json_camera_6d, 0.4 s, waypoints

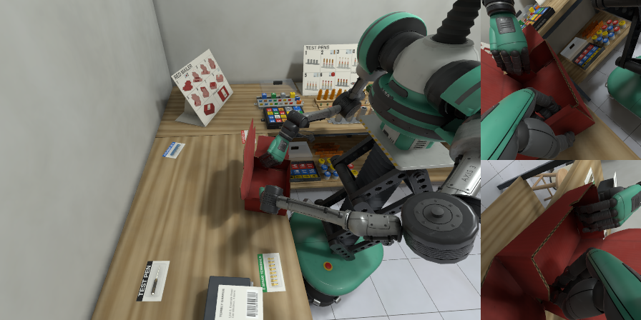R 110 15 942, -52 44 73, -18 78 -60, 0, tips 17 40 124, 21 53 126, 2 48 124, -12 45 119, -27 49 109. L 118 176 800, 1 72 69, -17 68 -71, 16, tips 21 -38 124, 21 -72 126, 4 -65 124, -14 -64 121, -28 -93 108. Base. Camera 713, -1 -72 -69
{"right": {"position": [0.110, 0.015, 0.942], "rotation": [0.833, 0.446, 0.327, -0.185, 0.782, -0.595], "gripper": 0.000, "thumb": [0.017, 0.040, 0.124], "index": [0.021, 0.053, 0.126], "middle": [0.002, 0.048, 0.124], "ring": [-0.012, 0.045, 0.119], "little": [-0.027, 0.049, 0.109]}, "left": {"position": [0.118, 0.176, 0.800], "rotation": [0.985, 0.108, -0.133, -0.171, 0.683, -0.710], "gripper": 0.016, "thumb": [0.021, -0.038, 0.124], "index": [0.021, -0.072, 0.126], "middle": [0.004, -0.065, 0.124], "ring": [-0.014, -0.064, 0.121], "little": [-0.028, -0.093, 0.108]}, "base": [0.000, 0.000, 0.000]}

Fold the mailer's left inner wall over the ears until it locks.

{"right": {"position": [0.111, 0.015, 0.942], "rotation": [0.833, 0.445, 0.328, -0.184, 0.783, -0.594], "gripper": 0.000, "thumb": [0.021, 0.081, 0.099], "index": [0.018, 0.024, 0.111], "middle": [0.005, 0.040, 0.119], "ring": [-0.011, 0.044, 0.119], "little": [-0.028, 0.049, 0.109]}, "left": {"position": [0.119, 0.174, 0.801], "rotation": [0.985, 0.108, -0.132, -0.170, 0.684, -0.709], "gripper": 0.000, "thumb": [0.021, -0.070, 0.110], "index": [0.021, -0.049, 0.121], "middle": [0.004, -0.056, 0.121], "ring": [-0.012, -0.045, 0.112], "little": [-0.028, -0.093, 0.108]}, "base": [0.000, 0.000, 0.000]}
